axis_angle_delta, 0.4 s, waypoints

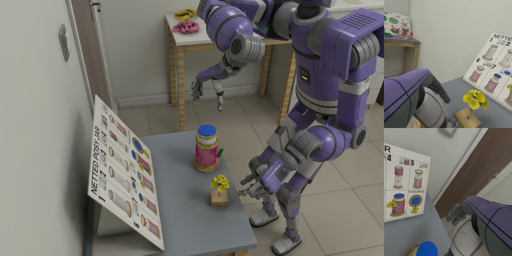R 493 49 1043, 3 0 -100, 37 -93 1, 77, tips 15 1 125, 22 92 126, 4 93 126, -13 93 122. L 483 253 854, 58 -48 -65, -69 -72 -9, 18, tips 15 -24 124, 15 -70 125, 6 -43 74, -10 -40 66. Camera 933 779 1588, -37 -70 -60, -88 47 0

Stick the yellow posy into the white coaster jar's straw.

right gripper: 7.7; thumb: -0.1 0.0 0.0; index: 0.0 0.1 0.0; middle: 0.0 0.0 0.0; ring: 0.0 0.0 0.0
left position: 0.4 0.2 -0.4; rotation: -0.67 0.47 0.58 5.8; gripper: 1.9; thumb: 0.0 0.1 0.0; index: 0.0 0.0 0.0; middle: 0.0 0.0 0.0; ring: 0.0 0.0 0.0
